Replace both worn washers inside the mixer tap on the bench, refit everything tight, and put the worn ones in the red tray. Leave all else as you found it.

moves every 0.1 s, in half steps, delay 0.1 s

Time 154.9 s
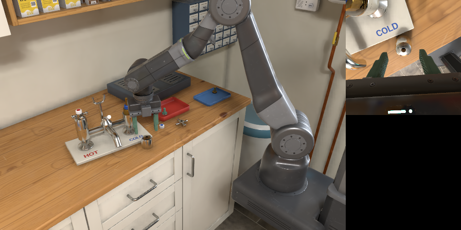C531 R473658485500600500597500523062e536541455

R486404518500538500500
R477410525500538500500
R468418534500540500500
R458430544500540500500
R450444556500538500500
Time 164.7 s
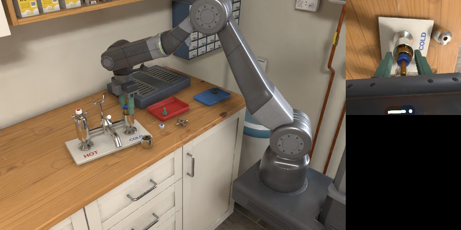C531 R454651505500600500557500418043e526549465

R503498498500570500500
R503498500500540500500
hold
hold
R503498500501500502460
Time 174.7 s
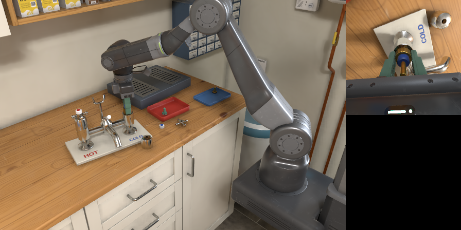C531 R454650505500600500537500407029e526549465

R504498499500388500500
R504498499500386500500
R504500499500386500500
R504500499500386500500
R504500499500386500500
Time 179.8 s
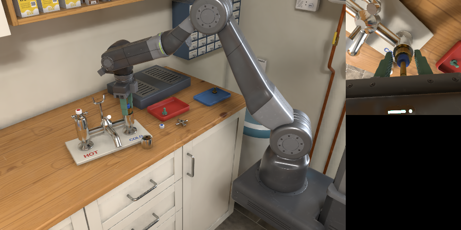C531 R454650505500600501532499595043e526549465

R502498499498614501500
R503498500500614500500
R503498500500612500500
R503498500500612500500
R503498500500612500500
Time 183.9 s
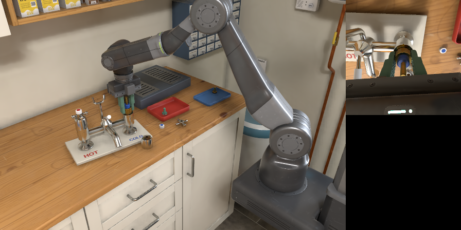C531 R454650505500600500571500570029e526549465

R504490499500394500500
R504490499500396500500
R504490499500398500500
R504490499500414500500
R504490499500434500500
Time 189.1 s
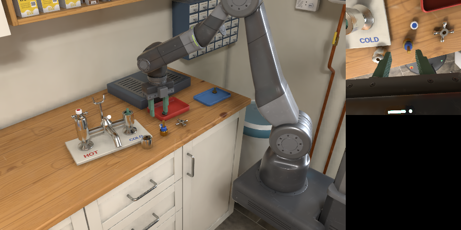C531 R482651504500600500584500554047e544538462

R407464503
R410470504
R424480503
R448494502
R473500501
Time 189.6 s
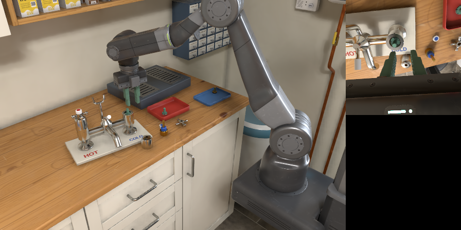C531 R458642505500600500584500554028e532545463

R490500500
hold
hold
R504520499
R504538499
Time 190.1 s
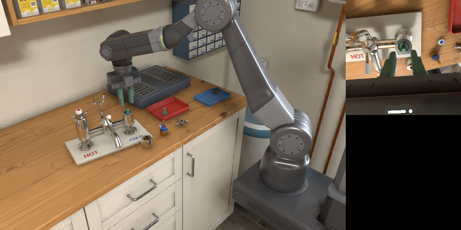C531 R454642505500600500584500554028e529547464

R503542500
R503532500
R504516499
hold
R503498500
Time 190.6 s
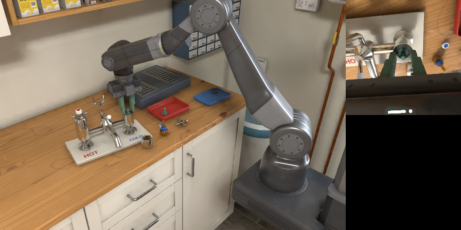C531 R454651505500600500584500554028e526549465

R503498500500500500472
hold
hold
hold
hold
hold
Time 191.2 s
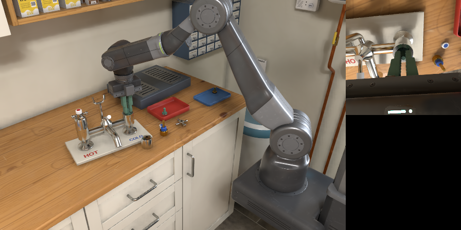C531 R454651505500600500584500554009e526549465

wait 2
R503484500
R503470500
R505462504
R512464509
R529474528
R549486548
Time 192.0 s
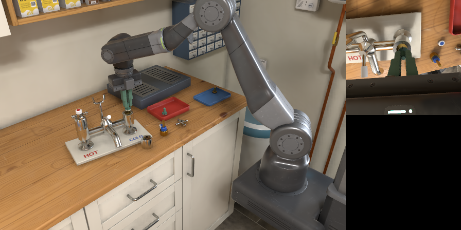C531 R455644506500600500584500554009e529547464

R564500564
R572512571
R573520572
R573522572
R572526571
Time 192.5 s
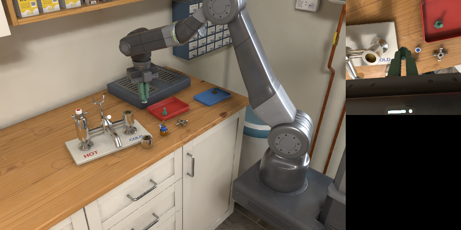C531 R471645522500600499584500554009e536545471

R572530571
R571532569
R570532568
R567534564
R559538558
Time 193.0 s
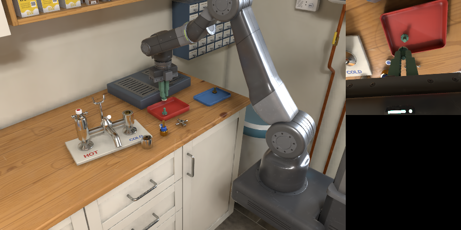C531 R490653541500600499584501554009e541546481

R540536540
R523528523
R512514509
hold
hold
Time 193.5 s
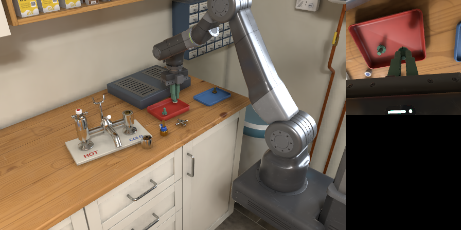C531 R500662551500600499584500554009e541549489

R500498497
hold
hold
R500500497
R499500496
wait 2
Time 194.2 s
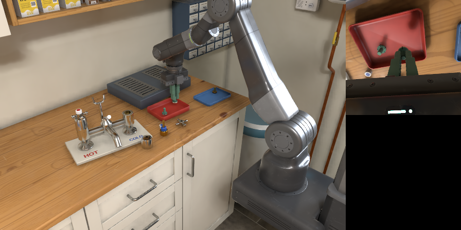C531 R499662550500600500584500554009e541549489

hold
R502514499
R502530499
R502538499
R502536499
R502528499
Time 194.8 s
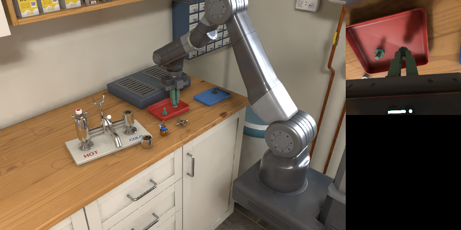C531 R499668550500600499584500554009e539551490

R500518500
R502508499
R502502499
hold
hold
R502500499500500500520
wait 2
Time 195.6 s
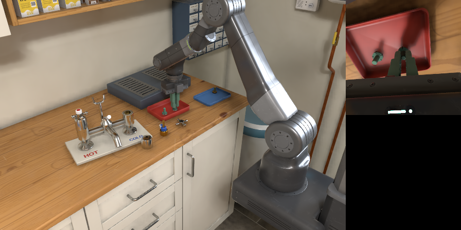C531 R499672551500600500584500554009e538552492

hold
hold
hold
R502488499
R502472499
R509460505
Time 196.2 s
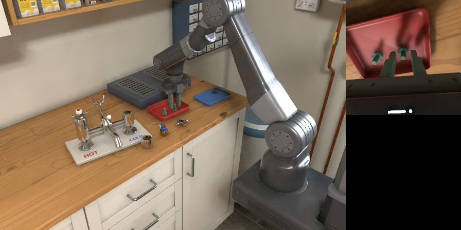C531 R499671551500600500584500554029e538552492

R523454517
R544456534
R566464550
R579474560
R583480565
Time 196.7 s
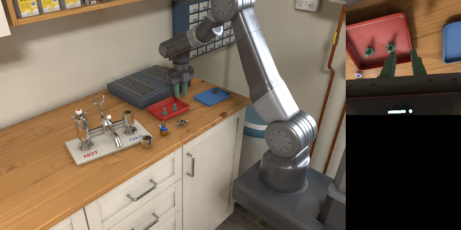C531 R508661557500600500584500554029e545548492

R584484567
R584488567
R586490565
R586494565
R583500565
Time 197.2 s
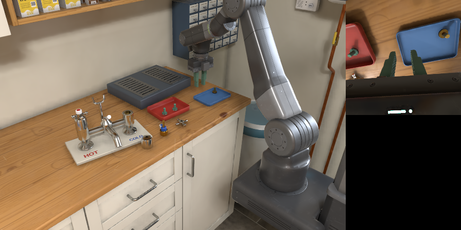C531 R531657575500600499584501554029e555549501

R577510562
R562518548
R539526528
R517520512
R504510502
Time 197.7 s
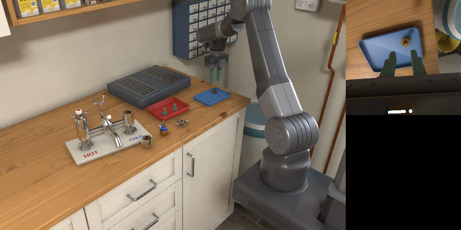C531 R548661590500600499584501554029e562555511

hold
hold
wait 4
R499496496
hold
hold
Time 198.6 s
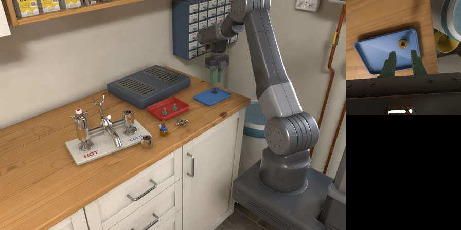C531 R549662590500600500584500554029e562555512

hold
R498512501
R495524504
R495534504
R498536501
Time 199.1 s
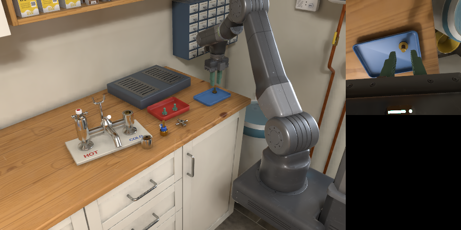C531 R548665591500600499584500554029e561557513

R500532497
R500520497
R500510497
hold
hold
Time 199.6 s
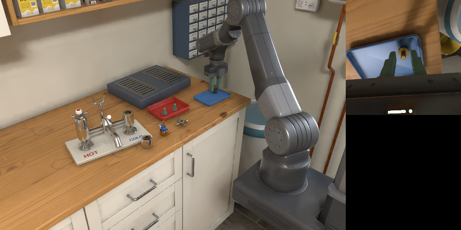C531 R548672591500600499584500554029e560560516

R499496498500500500472
hold
hold
hold
hold
hold
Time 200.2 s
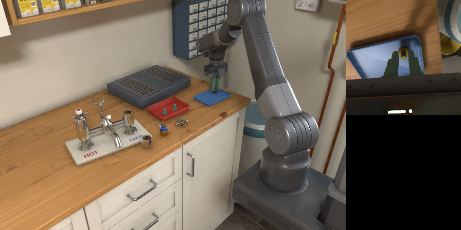C531 R548672591500600499584500554010e560560516

hold
hold
R500480497
R500462497
R498452494
R491452489
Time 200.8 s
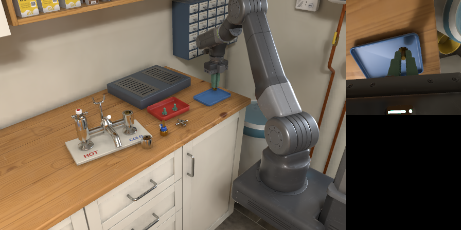C531 R548667591500600500584500554009e561558515

R471454472
R449458451
R434464434
R428470429
R424476427
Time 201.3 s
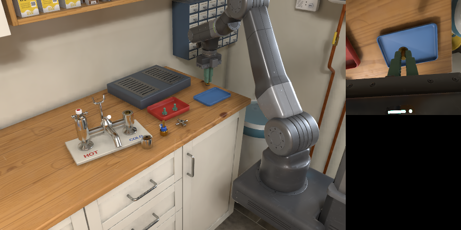C531 R536656580500600500584500554009e558551505

R423478426
R423478426
R423480426
R423482426
R423484426
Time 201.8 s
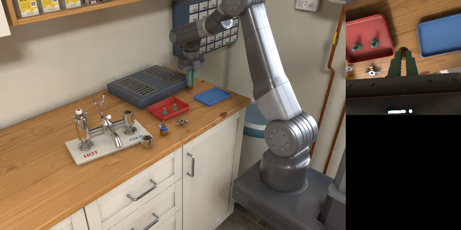C531 R515651561500600500584500554009e552545491

R423484426
R423486426
R423486426
R423486426
R423484426
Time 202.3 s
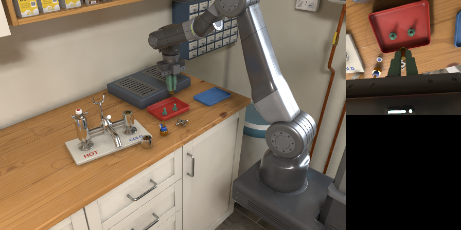C531 R494647542500600500584500554009e546543480

R423486426
R423488426
R423490426
R423490426
R424492427
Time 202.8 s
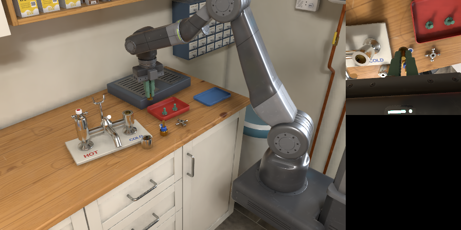C531 R472644522501600500584500554009e538544471

R428496429
R434500434
R451506452
R470510470
R487506487
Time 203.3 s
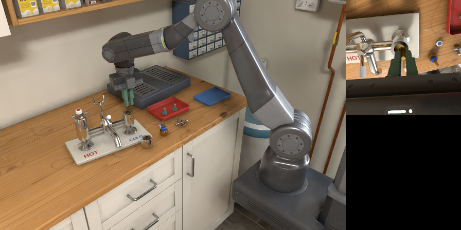C531 R455645506501600500584500554009e529547465

hold
hold
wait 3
R506498501
R507498502
hold
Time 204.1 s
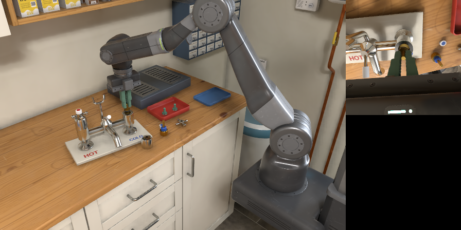C531 R454645505500600499584500554009e528548464

hold
hold
R502506499
R502512499
R502516499
R503516500
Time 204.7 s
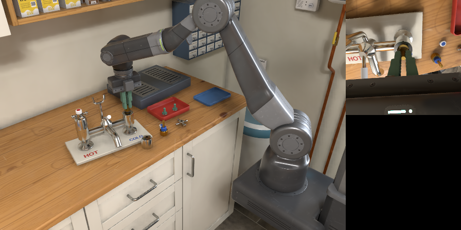C531 R454647505500600499584500554009e527548464

R503516500
R503514500
R503508500
hold
hold
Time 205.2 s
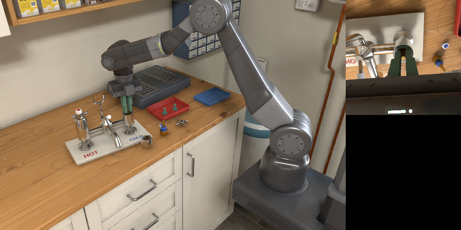C531 R454651505500600499584500554009e526550465

R502500499500500500519
hold
hold
R503500500
hold
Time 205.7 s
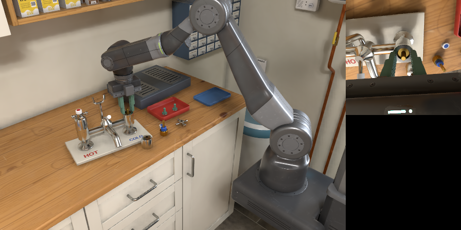C531 R454651505500600499584500554028e526550465

hold
R503488500
R502472499
R512460499
R526456498
R549466498501500502519
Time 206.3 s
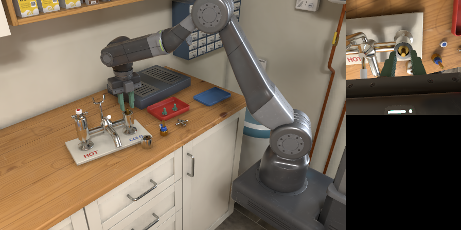C531 R455646505500600500584500554028e528548464

R576486497
R596508494
R602522495
R595534495
R585544495
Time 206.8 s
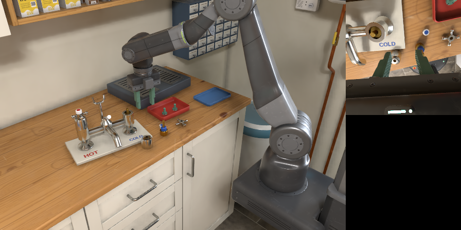C531 R474645504499600500584501554047e542539461

R565546496
R539542498
R517528499
hold
hold
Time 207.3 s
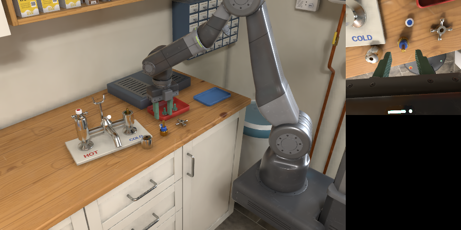C531 R488656503499600500584501554047e546537462

hold
R502500499
R502502499
R502516499
R502532499
R502548499
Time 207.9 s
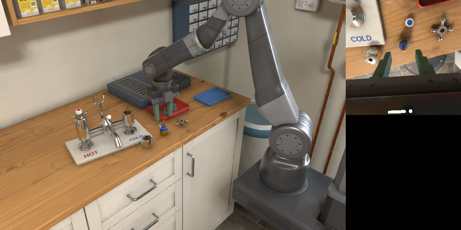C531 R488657503500600500584500554047e545538462

R503556500
R503560500
R502554499500500500500
R502540499
R502526499
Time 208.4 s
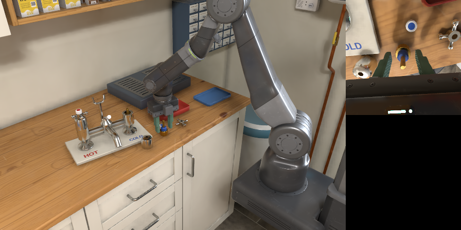C531 R488672503500600500584500554047e536543466

R503512500
hold
hold
R502498499500500500460
R502498499500500500460
R502498499500500500460
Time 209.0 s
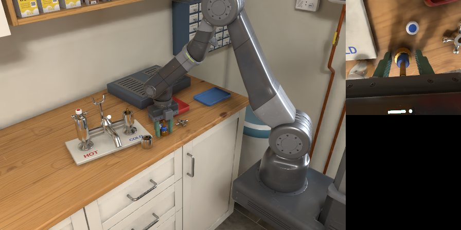C531 R488676503500600500584500554047e534545467

hold
R503498500500500500471
hold
hold
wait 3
R502486499500484500500
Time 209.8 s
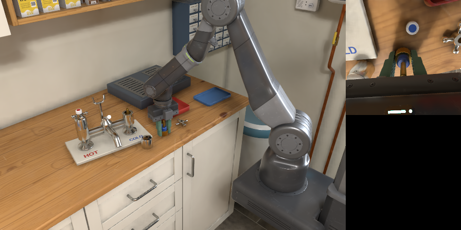C531 R488676503500600500584500554029e534545467

R500472500500466500500
R497454500500460500500
R492442499500460500500
R480432500500462500500
R466430501500462500500
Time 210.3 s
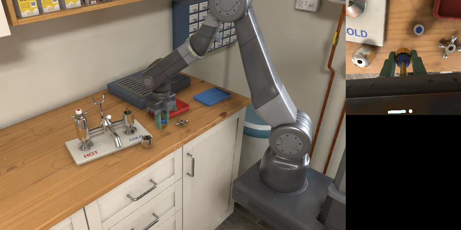C531 R487665503500600500564500577029e539542465

R453434501500460500500
R444440503500460500500
R437448503500462500500
R434454503500462500500
R432458504500460500500
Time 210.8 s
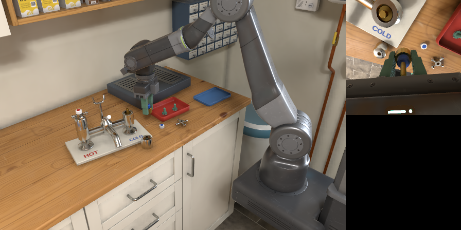C531 R472649504501600500533500594029e539541463

R432462504500460503500
R438472502500462503500
R451482502500462500500
R468496502500460500500
R483508501500462500500
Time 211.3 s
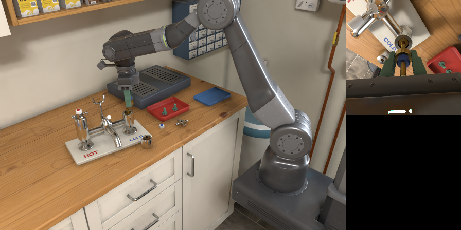C531 R456642505501600500496500600029e530546464

R494506499501478502500
hold
hold
hold
R504504502
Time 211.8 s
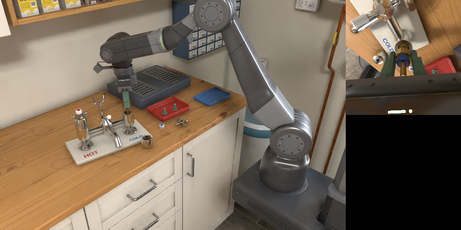C531 R454644505500600500483500599029e528548464

R504510502
R503514500
R504516499
R504516499
R503516500
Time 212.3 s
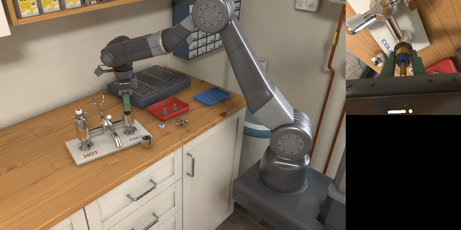C531 R454648505500600500483500599029e527548464

R503516500
R503514500
R502506499
R503504500
hold
hold
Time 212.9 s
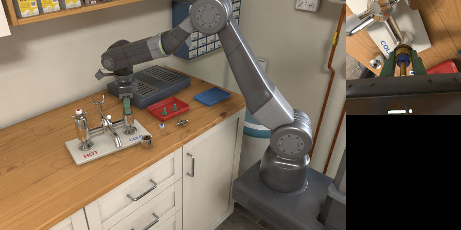C531 R454651505500600500483500599029e526549465

R503504500500524500500
R503504500500554500500
R503504500500582500500
R503504500500602500500
R503504500500610500500
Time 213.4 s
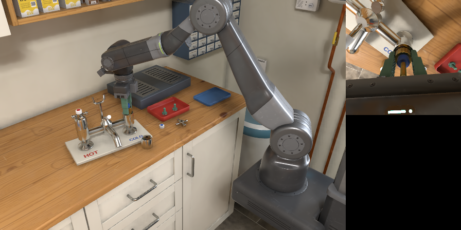C531 R454651505500600500527500596029e526550465

R503504500500612500500
R503504500500612500500
R503502500500612500500
R503502500500612500500
R503502500500612500500
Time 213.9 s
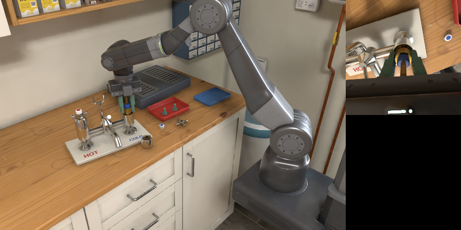C531 R454651505500600500596500527029e526550465

R504502502500612500500
R504502502500612500500
R504502502500612500500
R504502502500612500500
R504502502500612500500
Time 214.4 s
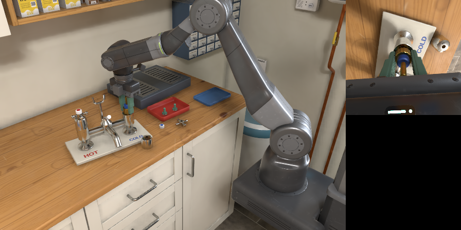C531 R454651505500600500573500432029e526550465

R506502501500610500500
R506502501500594500500
R506502501500570500500
R506502501500540500500
hold
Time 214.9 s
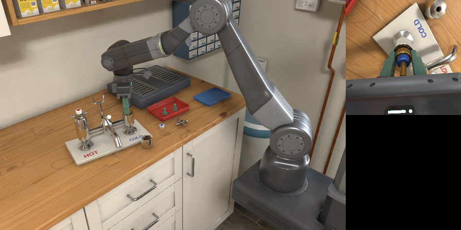C531 R454651505500600500501500400029e526549465

hold
hold
R506502501500500500514
hold
hold
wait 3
